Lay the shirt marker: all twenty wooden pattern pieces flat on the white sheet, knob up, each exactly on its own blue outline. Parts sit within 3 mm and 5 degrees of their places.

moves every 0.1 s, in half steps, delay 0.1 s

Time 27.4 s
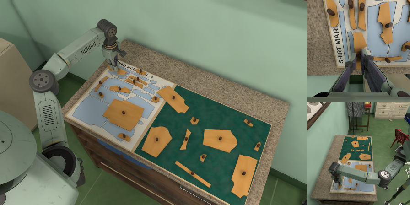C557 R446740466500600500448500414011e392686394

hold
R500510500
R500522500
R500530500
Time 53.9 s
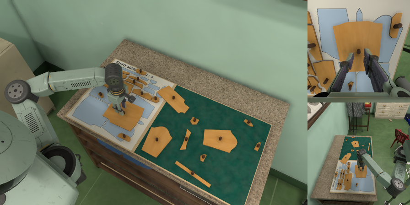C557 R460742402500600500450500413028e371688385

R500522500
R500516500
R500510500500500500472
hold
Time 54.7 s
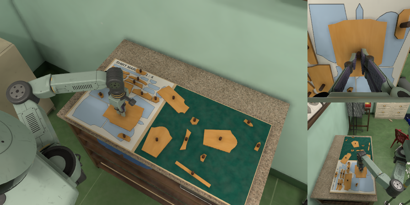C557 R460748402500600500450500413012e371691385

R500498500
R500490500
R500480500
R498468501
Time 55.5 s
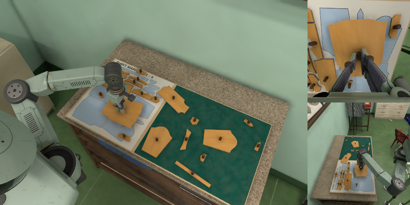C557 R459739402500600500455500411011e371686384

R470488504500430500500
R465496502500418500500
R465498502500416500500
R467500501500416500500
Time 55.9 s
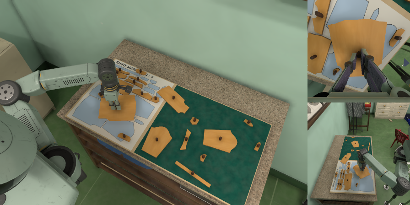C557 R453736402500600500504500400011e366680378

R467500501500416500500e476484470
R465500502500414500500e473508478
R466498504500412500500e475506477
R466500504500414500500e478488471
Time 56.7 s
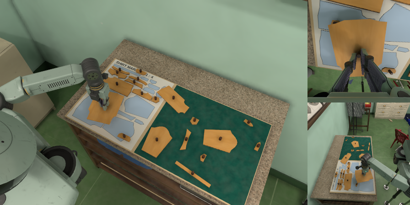C557 R438736403501600500597499476011e355678366

R465498502501412502500e481504476
R465502502500412500500e485490470
R465502502500414500500e480504474
R468506503500420500500e480510479
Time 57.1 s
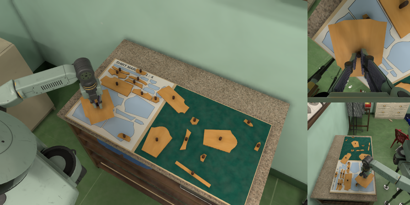C557 R431736404500600500591500541011e351677360

R472510503500428500500e487498478
R479512502500448500500
R487512500500468500500
R494510501500484500500
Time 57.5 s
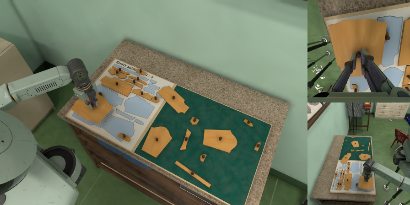C557 R424738404500600500559500581011e348678356

R498508501
hold
hold
hold
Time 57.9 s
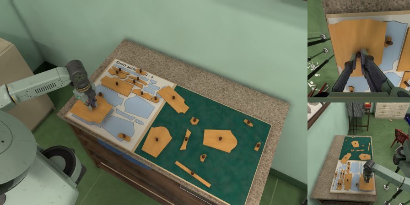C557 R424740405500600500553500585011e348678355

R502510499
R502522499
R500528500
R500528500
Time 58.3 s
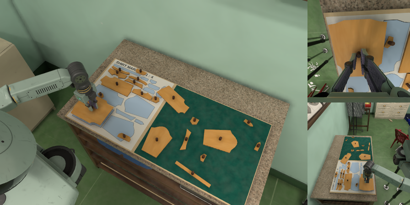C557 R424743405500600500553500585011e348679356

R500524500
R499518498
R500508500
R500504500500500500517
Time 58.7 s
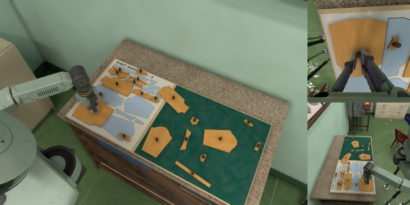C557 R424748404500600500553500585011e347681356

hold
hold
hold
hold
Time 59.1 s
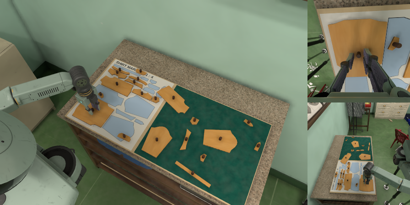C557 R424748404500600500553500585028e347681356

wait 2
R500494500
R500486500
R500476504
R502468513
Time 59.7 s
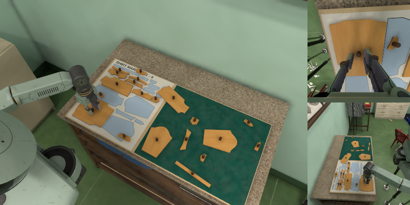C557 R424747404500600500553500585028e347680356

R509468531500498500500
R516474555500496500500
R523486578500494500500
R526498588500492500500
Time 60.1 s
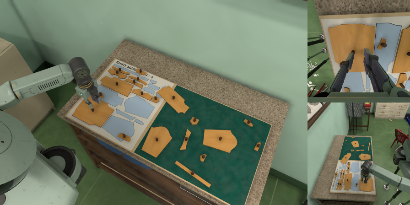C557 R426740411500600500552500586028e351678360

R522506579500492500500
R514510555
R508510529503498501500
R504506512
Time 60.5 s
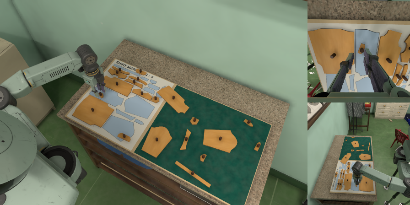C557 R430741427500600499548501588028e360679371

hold
hold
hold
hold
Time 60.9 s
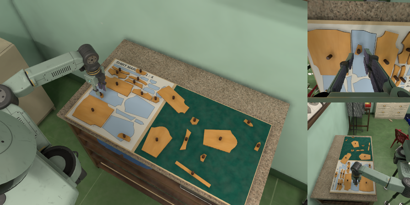C557 R431741428500600500547500588028e360679372

R500510500
R500520500
R500526500e496520504
R500524500
R500518500
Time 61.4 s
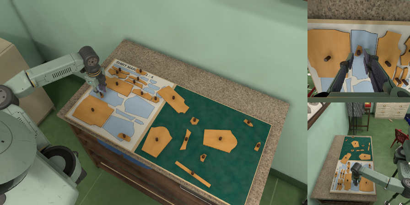C557 R431744428500600500547500588028e360681372

R500510500500500500472
hold
hold
hold
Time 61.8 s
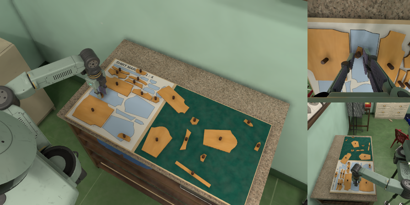C557 R431748428500600500547500588020e360683373

hold
hold
hold
R500492500
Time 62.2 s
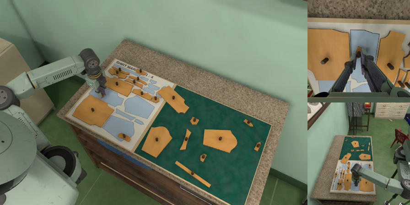C557 R431748428500600500547500588011e360682373

R500480500
R500468500
R503460501500504500500
R513458504500516500500
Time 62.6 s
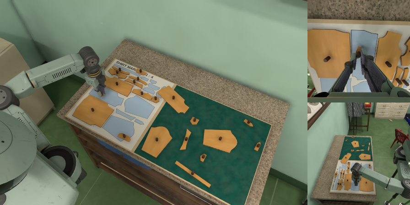C557 R431744428500600500547500588011e360681372

R527464509500534500500
R545476518500556500500
R558488522500572500500
R566496525500582500500
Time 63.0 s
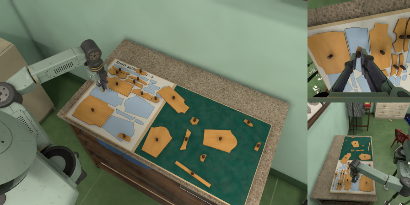C557 R436736430500600500568500574011e364679376

R568500524500586500500
R571500525500588500500
R569502526502588499500
R569502526502588499500
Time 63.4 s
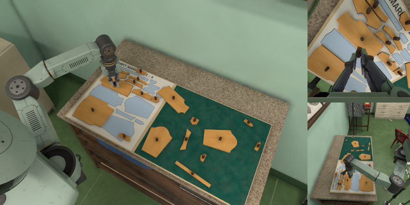C557 R451735435500600499598500519011e376683386

R569500526502588499500
R568500524502586499500
R568500524502586499500
R568500524500588500500
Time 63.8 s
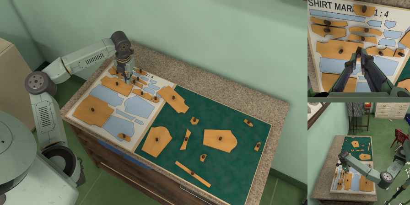C557 R466736441500600499589500455011e390687394

R568500524500586500500
R572502527502588499500
R569504526502586499500
R563506522502582499500
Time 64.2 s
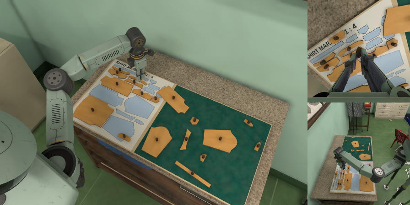C557 R482736446500600499543499410011e406689399

R556510521502574499500
R541512515502554499500
R525514510502532499500
R511512504502514499500
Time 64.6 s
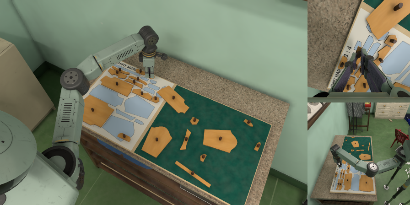C557 R493737450499600499494499400011e420691401

R503508501
R498504501
hold
hold
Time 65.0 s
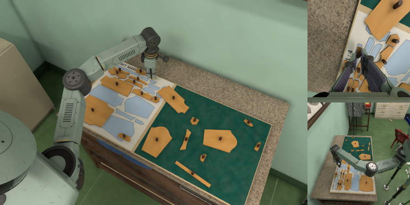C557 R495740451500600500484500401011e421692401

hold
R500510500500502500500
R500522500
R500530500
R500530500
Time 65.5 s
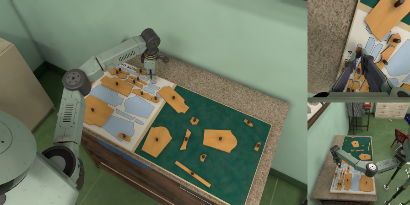C557 R495742451500600500484500401011e421693401

R500524500
R500518500
hold
R500504500500500500517
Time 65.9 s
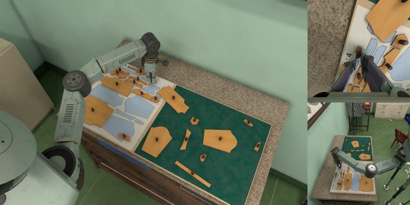C557 R495747451500600500484500401011e420696401

hold
hold
hold
hold
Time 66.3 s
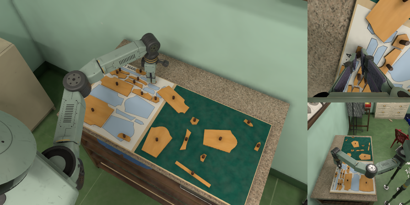C557 R495748451500600500484500401013e420696401

hold
hold
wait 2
R500492500
R500484500
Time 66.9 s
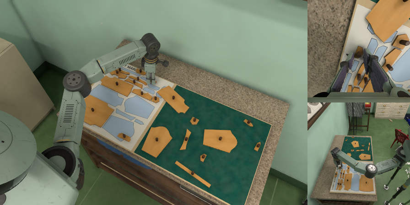C557 R495748451500600500484500401028e420696401

R504472498
R507466492
R523464475
R541470457
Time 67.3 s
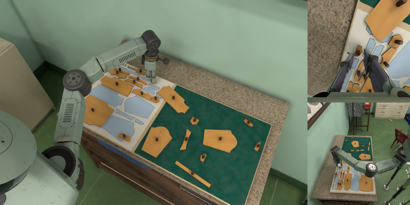C557 R496742450500600500484500401028e421693401

R561480438
R573494423
R578504418
R573510423
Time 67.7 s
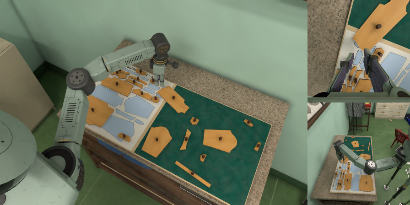C557 R508738437500600500484500401028e426691400

R560514436e535512498
R539514458
R521512478
R508508494499500498500
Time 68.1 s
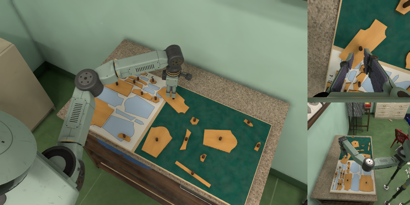C557 R520741423499600500484500401028e434692400

hold
hold
hold
R499510498
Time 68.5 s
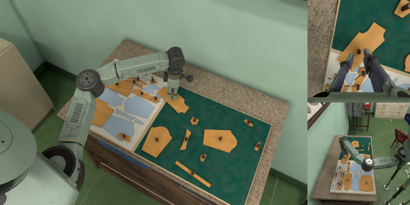C557 R521742423500600500484500401028e435693400

R497520499
R498526501
R500524500
R502516499
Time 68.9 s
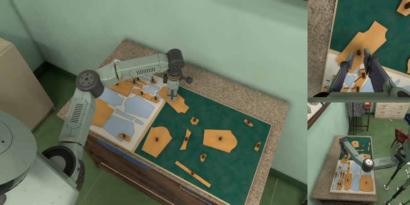C557 R521744423500600500484500401028e434694400

R500510500500500500472
hold
hold
hold
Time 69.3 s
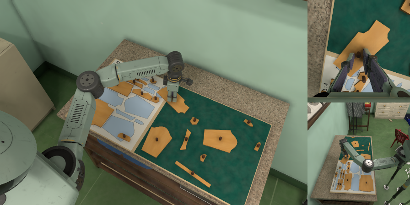C557 R521748422500600500484500401021e434696400

hold
hold
R501498502
R501490502
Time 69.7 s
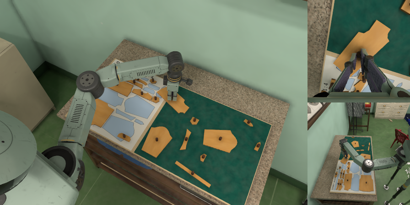C557 R521748422500600500484500401011e434696400

R500480500
R499468498
R495458498
R478458500500496500500
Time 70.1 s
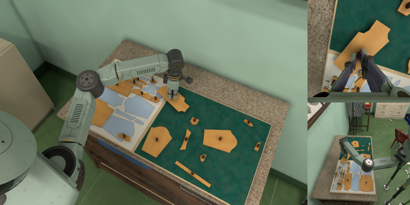C557 R521744423500600500484500401011e434694400

R453464504500494500500
R422476506500490500500
R398488506498488501500
R386496508498486501500
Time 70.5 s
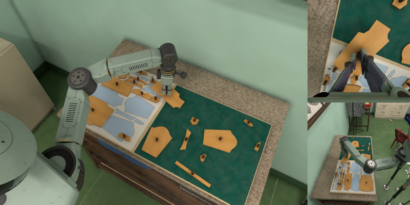C557 R511736423500600501488501401011e424690400

R379500509498486501500
R378502507498486501500
R377500508498484501500
R378500507498484501500
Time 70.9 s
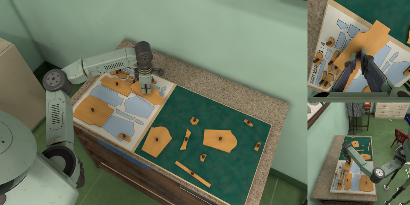C557 R486736425501600501499501400011e400690398

R378500507499484503500
R377502508499484503500e402486448
R378502507498486501500e409482443
R385506507498486501500
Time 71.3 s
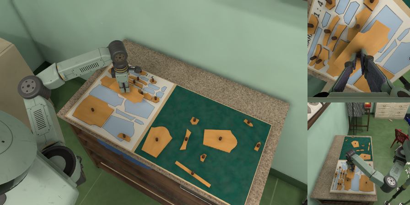C557 R463736427500600501509501400011e379689389

R400510506500488500500
R427514506500492500500
R457514504498494501500
R480512501
